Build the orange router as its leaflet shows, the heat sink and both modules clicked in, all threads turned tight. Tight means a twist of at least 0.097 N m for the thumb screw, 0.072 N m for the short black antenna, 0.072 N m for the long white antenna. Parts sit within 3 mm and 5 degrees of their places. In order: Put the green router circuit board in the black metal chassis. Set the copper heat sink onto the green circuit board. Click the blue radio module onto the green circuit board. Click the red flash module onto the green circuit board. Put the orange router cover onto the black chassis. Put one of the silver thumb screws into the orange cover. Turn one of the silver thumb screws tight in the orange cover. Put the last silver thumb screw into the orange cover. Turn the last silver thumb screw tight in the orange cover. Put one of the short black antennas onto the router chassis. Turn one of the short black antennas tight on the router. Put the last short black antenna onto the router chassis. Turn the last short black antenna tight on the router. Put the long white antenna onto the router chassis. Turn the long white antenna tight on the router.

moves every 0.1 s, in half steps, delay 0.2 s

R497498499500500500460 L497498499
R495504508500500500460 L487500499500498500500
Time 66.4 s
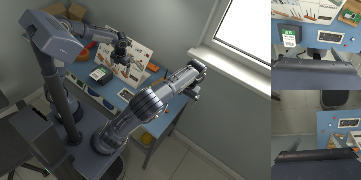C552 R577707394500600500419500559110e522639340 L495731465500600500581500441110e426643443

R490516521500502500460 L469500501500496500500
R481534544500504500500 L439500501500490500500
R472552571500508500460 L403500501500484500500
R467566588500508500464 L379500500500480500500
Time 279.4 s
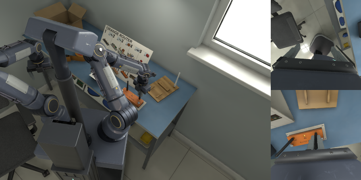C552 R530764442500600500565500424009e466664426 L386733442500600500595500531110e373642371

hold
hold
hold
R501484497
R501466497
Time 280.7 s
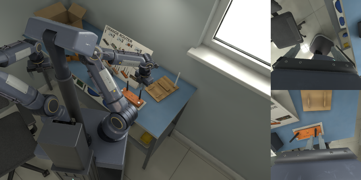C552 R532745443500600500572500430018e465657416 L386733441500600500595500531110e373642371

R556492524496414500500
R556492524496414500500
R558492524496412500500
R556492524494412499500
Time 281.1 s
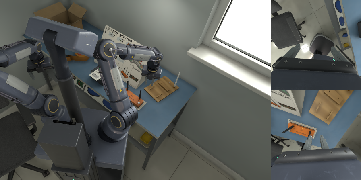C552 R543741448499600496599500484028e481650417 L386733442500600500595500531110e373642371

R556492524496412498500
R557492525498412497500
R558492527497412495500
R555492526497414495500
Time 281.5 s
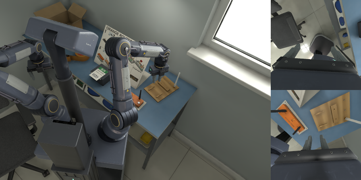C552 R556739453504600492588500547028e496646417 L386732442500600500595500531110e373642371

R557492525497414495500e549498499
R558492527500412496500e550498496
R554492529500414496500
R554492529501412494500
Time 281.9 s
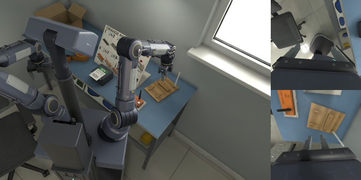C552 R568737459511599495541500591028e508645416 L386732442500600500595500531110e373642371

R556492528501412494500
R554492529503414493500
R552492528503416493500
R548492526504420495500
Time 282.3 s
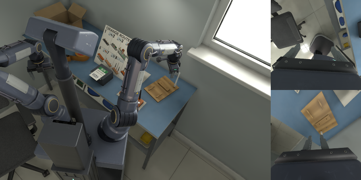C552 R580736466515599504477500597028e520645414 L386732441500600500595500531110e373641371

R540496522502432496500
R532500517503446498500
R519508511502468499500
R509514506502486499500
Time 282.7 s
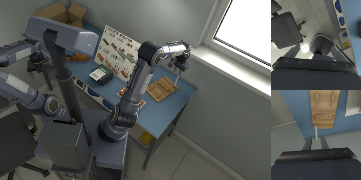C552 R591735471514598514428500569028e531648412 L386732441500600500595500531110e373641371

R502510503
R499504498
hold
hold
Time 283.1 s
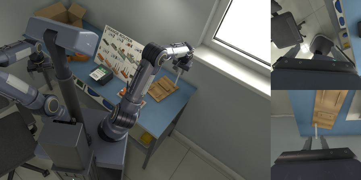C552 R594737474512598517418500557028e535650413 L386732442500600500595500531110e373641371

hold
hold
R499496498
R497496499
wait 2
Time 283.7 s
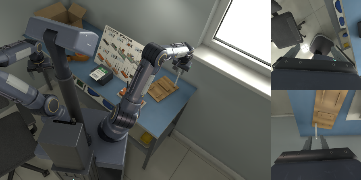C552 R593737473512598517418500557028e534649413 L386732442500600500595500531110e373641371

hold
R500512500
R502526503
R503536505
